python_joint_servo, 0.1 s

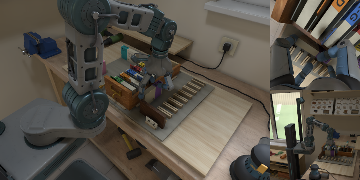R joints 56 -38 1 118 0 61 -1, 447 -233 100, -1 0 -100, 96 -29 -1, 144, tips 0 -82 157, 21 0 124, 0 81 158, -21 0 124. Torso joints 576. Base. Camera -105 -494 604, 63 42 -65, 57 -82 2
arm.servo_j([0.973, -0.660, 0.026, 2.052, 0.005, 1.069, -0.025])
arm.gripper.move(0.144)
arm.move_thumb(0.000, -0.082, 0.157)
arm.move_index(0.021, 0.000, 0.124)
arm.move_middle(0.000, 0.081, 0.158)
arm.move_ring(-0.021, 0.000, 0.124)
torso.move(0.576)
base.move(0.000, 0.000, 0.000)

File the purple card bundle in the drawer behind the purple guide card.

arm.servo_j([0.959, -0.650, 0.054, 2.015, 0.006, 1.078, -0.035])
arm.gripper.move(0.143)
arm.move_thumb(0.000, -0.080, 0.158)
arm.move_index(0.021, 0.000, 0.125)
arm.move_ring(-0.021, 0.000, 0.125)
